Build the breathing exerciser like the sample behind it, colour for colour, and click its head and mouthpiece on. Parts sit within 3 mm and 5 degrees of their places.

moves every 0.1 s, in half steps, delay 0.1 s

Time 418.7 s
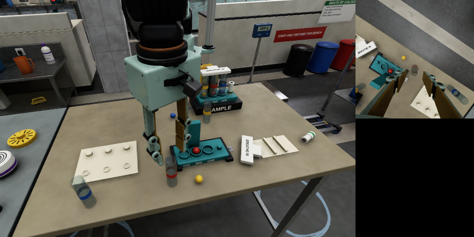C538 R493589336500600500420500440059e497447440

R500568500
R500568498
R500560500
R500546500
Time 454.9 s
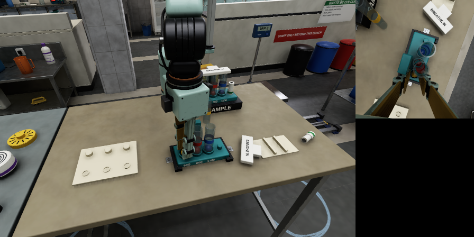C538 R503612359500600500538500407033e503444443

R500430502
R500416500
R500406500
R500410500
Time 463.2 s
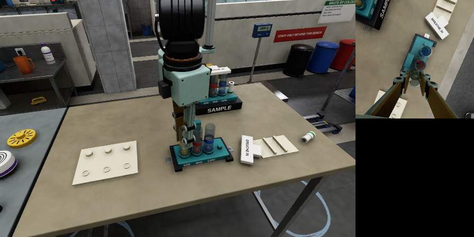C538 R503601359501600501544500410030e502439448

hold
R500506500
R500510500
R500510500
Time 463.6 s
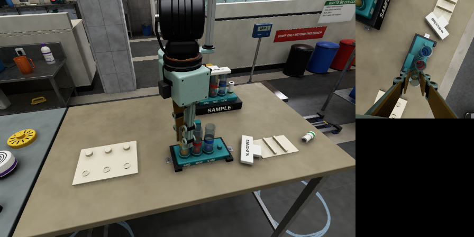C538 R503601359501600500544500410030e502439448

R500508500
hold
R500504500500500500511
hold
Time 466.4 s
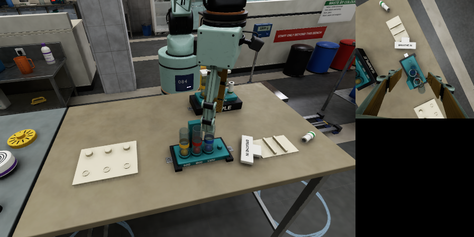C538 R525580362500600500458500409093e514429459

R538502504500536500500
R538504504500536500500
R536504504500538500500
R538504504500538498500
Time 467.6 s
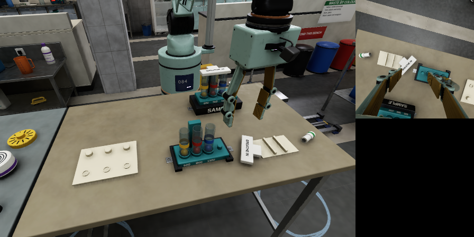C538 R548583364499600500404499471093e526431459

R534510504500536500500
R532510504500538498500
R530512502500538498500
R528514504500536500500
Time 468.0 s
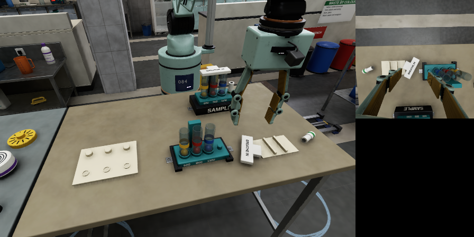C538 R556585365499600500400499499093e531433458

R528516504500534500500
R524520503500532500500
R514524499500526498500
R508532500500516498500
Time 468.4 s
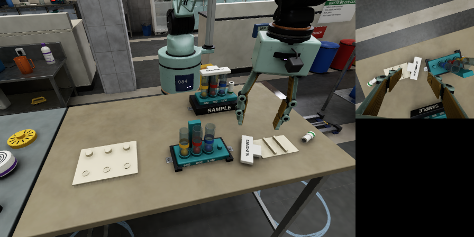C538 R561589366498600501403498524093e534435457

R502550500
R502566502
R500562500
R500542500498500500500
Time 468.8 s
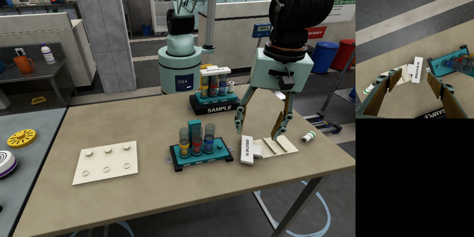C538 R562600366499600501404498529093e536439452

R500520500
hold
hold
hold
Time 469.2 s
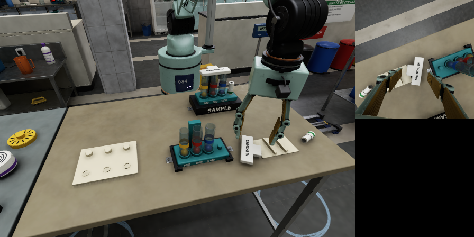C538 R562604366499600501404499529093e537442450

R500516500500500498500
R500532500500500496500
R500548500
R500552500498500498500
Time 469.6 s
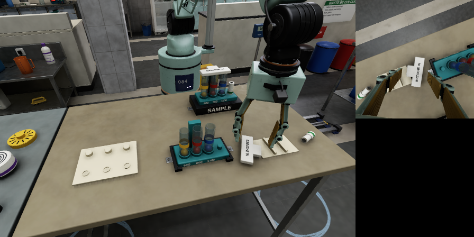C538 R562609366500600501404500529093e537443449

R500546500498500498500
R500532500
R500514500
hold
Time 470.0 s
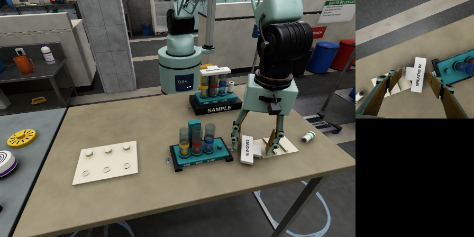C538 R562617366501600500404501529093e537447445

hold
R500500500500500500464
hold
hold
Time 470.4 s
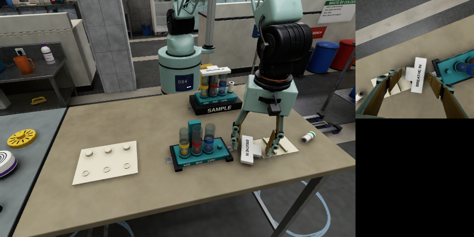C538 R562617366501600500404501529092e537448444

hold
hold
hold
hold
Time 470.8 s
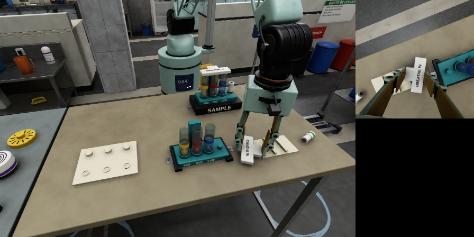C538 R562617366501600500404501529065e537448444

hold
R500478500
R500454500
R496426500500496500500
R492414498500490500500
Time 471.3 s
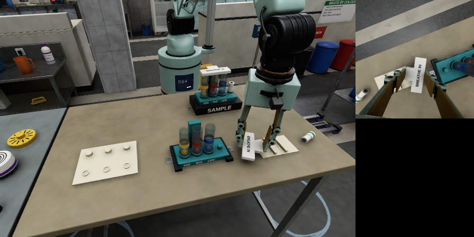C538 R562611366501600499404501529065e537445447

R484416501502478500500
R478430499502466500500
R474446500502462502500
R470452500502462502500
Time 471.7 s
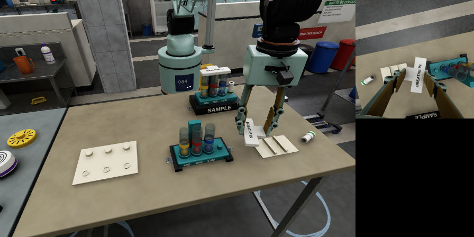C538 R558594366502600499400502510065e533437454

R470462500500462502500
R466466498500462500500
R466470498500462500500
R466474500500462502500
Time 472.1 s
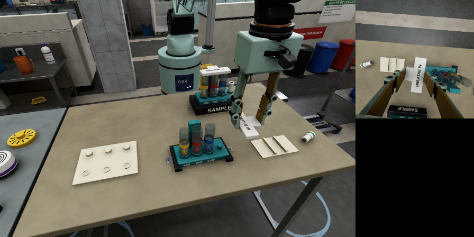C538 R551586365501600500402501481065e528432458

R466478500500462502500
R464478500500462502500
R464482498500462502500
R466484500500462502500
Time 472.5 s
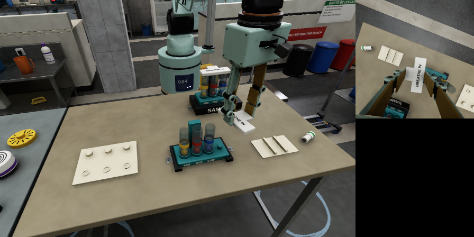C538 R544581365501600500411501454065e524429461

R466484500500462502500
R464486500500464500500
R464488498500464500500
R464490498500462502500
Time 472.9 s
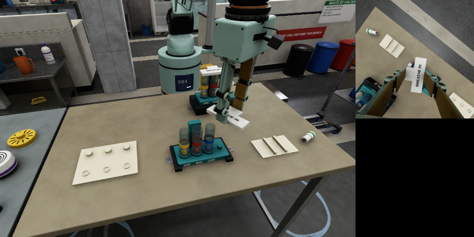C538 R536578365501600500428501431065e520428462

R464492500500462502500
R466492500500462502500
R466494500500462502500
R466496500500462502500
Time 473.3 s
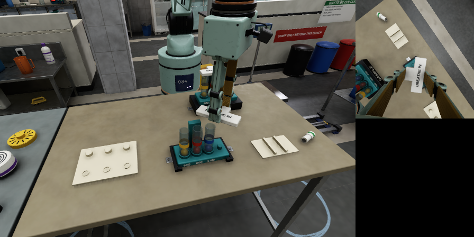C538 R529576365501600500451500413065e516427463

R466500498500464502500
R466500498500464502500
R468502500500462502500
R468504500500462500500
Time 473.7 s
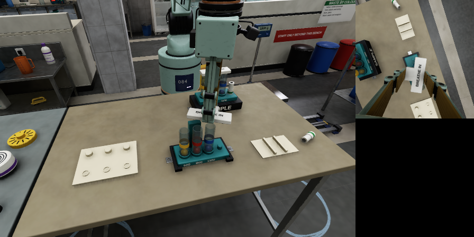C538 R521576365500600500477500403065e512426463

R470508500500462500500
R472510500500462500500
R476512499500466502500
R480516499500470502500
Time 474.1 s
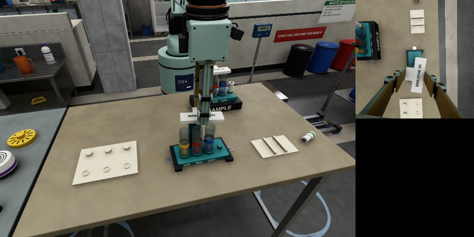C538 R515578365500600500506500400065e509427462

R486520499500478502500
R492516500498486500500
R498508500498494500500
hold
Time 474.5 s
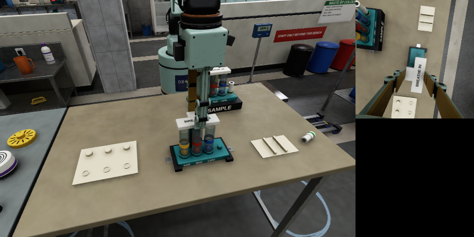C538 R512581365500600500520500402065e508428461

hold
hold
R502504500500498500500
R502510500
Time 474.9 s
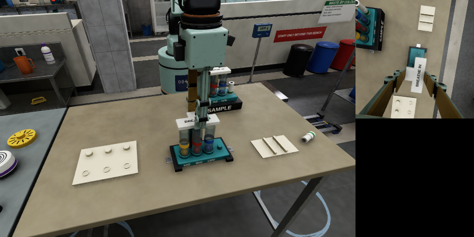C538 R512581365500600500520500402065e508428461

R502512500500498500500
R500510502
R500510502
R500510500
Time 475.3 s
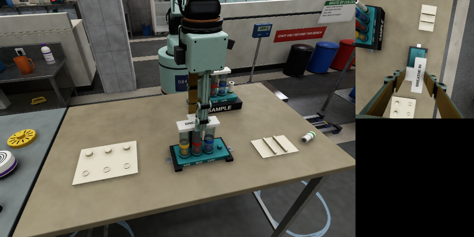C538 R513584365500600500521500402065e508428460

R500508498
R500506500
R500508500
R500512500
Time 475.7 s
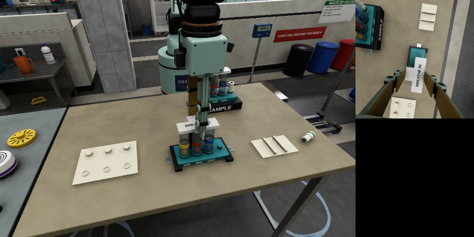C538 R513585365500600500521500402065e508429459

R500512500
R500516500
R500520500
R500524500
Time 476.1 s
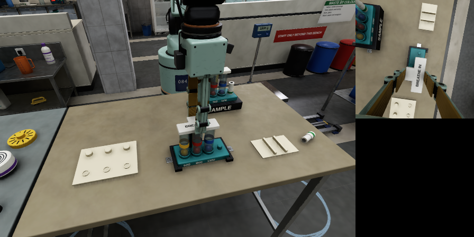C538 R513586365500600500521500402065e508429459

R500528500
R500532500
hold
hold
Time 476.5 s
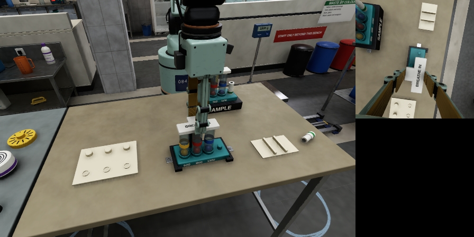C538 R513586365500600499521499402066e508430458

hold
R500522500
R500514500
R500508500
R500500500
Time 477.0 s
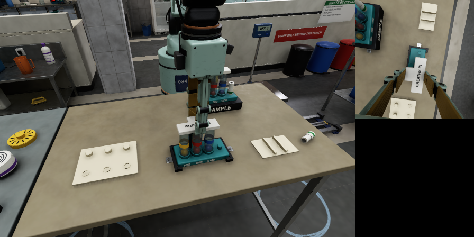C538 R513587365500600500521500402065e508430458

R500496500500500498500
R500492500
hold
R500494500
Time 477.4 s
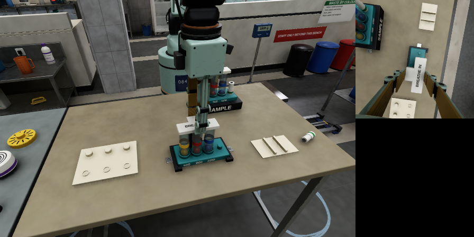C538 R513586365500600500521500402065e508430459

hold
hold
R500500500
R502504500
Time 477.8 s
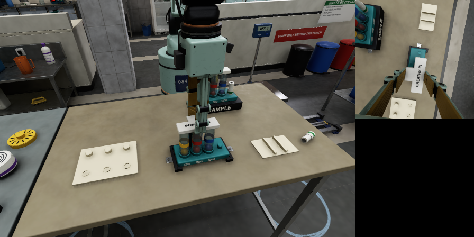C538 R513586365500600500521500402065e508429459

R502504500
R500504500500500500512
R500500502
hold
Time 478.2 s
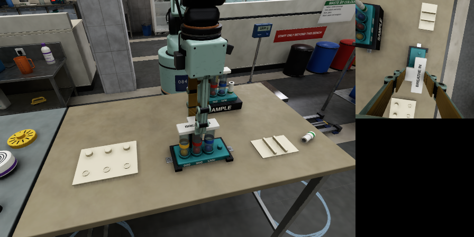C538 R513587365500600500521500402065e508430458

hold
hold
hold
hold
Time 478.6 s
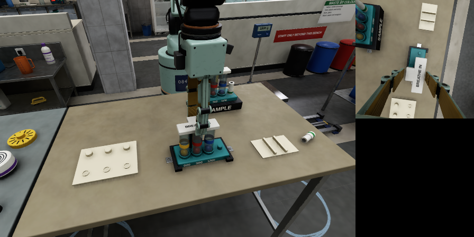C538 R513586365500600500521500402077e508429459

hold
R500482500
R502462500500500500476
R512448501502498496500
R528452500504496492500
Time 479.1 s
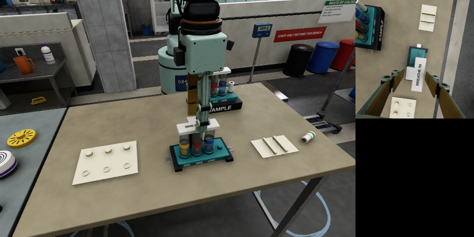C538 R513583365500600500521500402078e508428460

R556464503507492488500
R585476507509490481500
R603492508511488479500
R607500510511488477500
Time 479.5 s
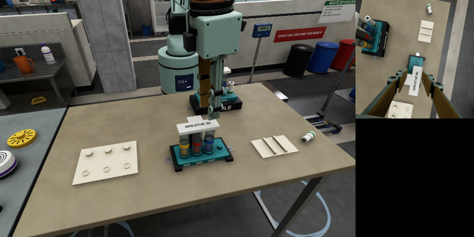C538 R524574366508600504526501404053e510427462

R611508510509488477500
R609512508509488477500
R609516510509488475500
R609522510509490475500
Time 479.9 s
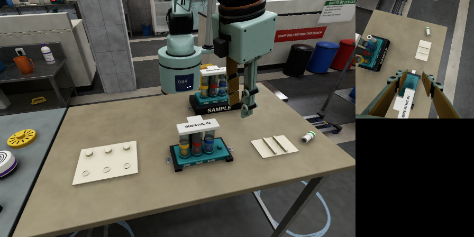C538 R547575368521597511535503406053e516431458

R607522512509490477500
R609528510509490477500
R607532510509490477500
R605534512509490477500
